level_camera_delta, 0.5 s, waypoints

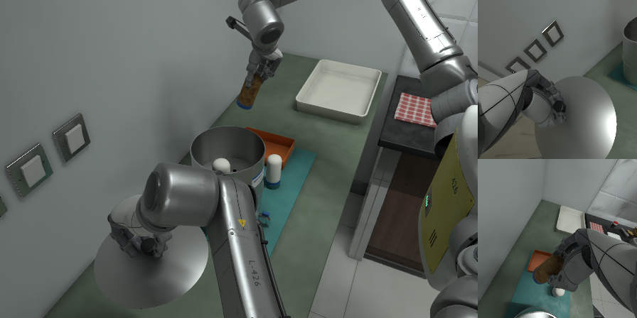R 47 537 968, -30 95 6, 57 13 81, 40, tips 14 23 134, 26 79 136, 6 78 135, -11 47 60. L -154 555 412, 0 100 0, 83 0 -56, 22, tips 15 -30 134, 25 -69 135, 7 -68 136, -11 -63 131. Base. Camera 1775, 0 65 76, 100 -1 0

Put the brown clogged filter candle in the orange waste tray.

R531661615528469544485t503534489i497480495m500484494r500500500 L500500500500500500486t499482495i498512496m500507497r500499500 B500500500
